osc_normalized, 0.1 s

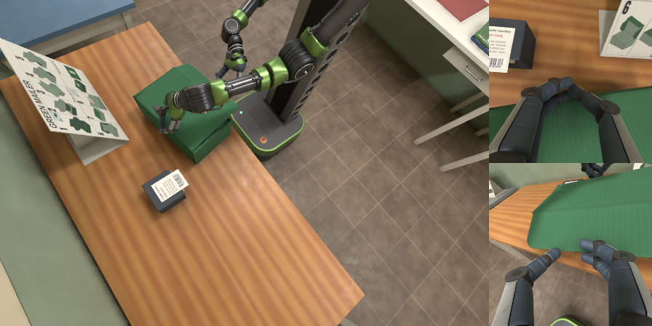R 438 20 132, 76 45 -47, 43 -89 -15, 29, tips 0 -23 146, 12 22 146, -12 23 146. L 735 42 142, 57 -1 -82, -3 -100 0, 0, tips 0 4 145, 12 -5 146, -12 -5 147. Base. Camera 808 483 934, -28 -19 -94, -79 60 12

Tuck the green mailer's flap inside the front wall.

[0.011, 0.003, 0.004, 0.018, -0.039, 0.000, 0.54, 0.000, 0.000, 0.000, 0.000, 0.000, 0.000, 0.000, 0.000, 0.000, 0.000, 0.000, 0.000, 0.000, 0.000, 0.000, 1.00, 0.000, 0.000, 0.000, 0.000, 0.000, 0.000, 0.000, 0.000, 0.000, 0.000, 0.000, 0.000]
